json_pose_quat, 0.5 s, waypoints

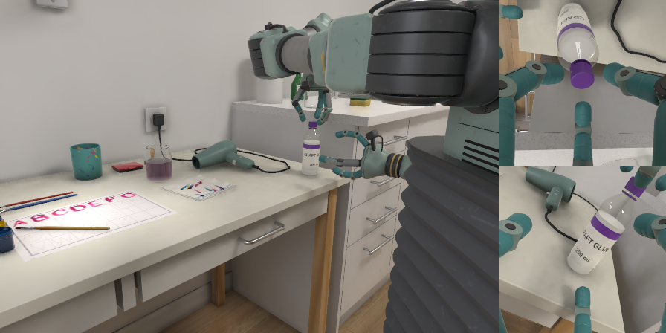R 586 158 82, 63 78 0, 78 -63 0, 101, tips 0 -59 147, 51 30 146, -51 29 147. L 673 205 173, 23 0 -97, 0 100 0, 41, tips 0 30 146, 24 -14 145, -24 -14 145. Camera -363 404 309, 96 -1 -27, -1 -100 1
{"right": {"position": [0.586, 0.158, 0.082], "rotation": [0.303, -0.638, -0.304, -0.639], "gripper": 0.101, "thumb": [0.000, -0.059, 0.147], "index": [0.051, 0.030, 0.146], "middle": [-0.051, 0.029, 0.147]}, "left": {"position": [0.673, 0.205, 0.173], "rotation": [0.117, 0.001, 0.993, -0.001], "gripper": 0.041, "thumb": [0.000, 0.030, 0.146], "index": [0.024, -0.014, 0.145], "middle": [-0.024, -0.014, 0.145]}}

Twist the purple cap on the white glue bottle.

{"right": {"gripper": 0.102, "middle": [-0.051, 0.030, 0.146]}, "left": {"position": [0.672, 0.206, 0.160], "gripper": 0.036, "thumb": [0.000, 0.026, 0.147], "index": [0.020, -0.012, 0.147], "middle": [-0.020, -0.011, 0.147]}}
